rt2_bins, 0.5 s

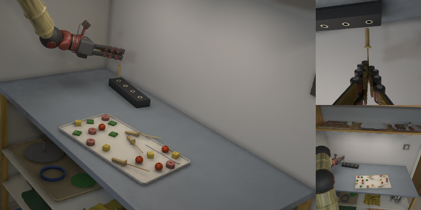R 782 399 148, 97 -1 -24, 0 100 -1, 2. Base. Camera 133 -1196 691, 43 81 -40, 90 -42 12

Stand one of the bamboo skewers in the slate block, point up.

0 128 128 126 128 128 128 255 128 128 128
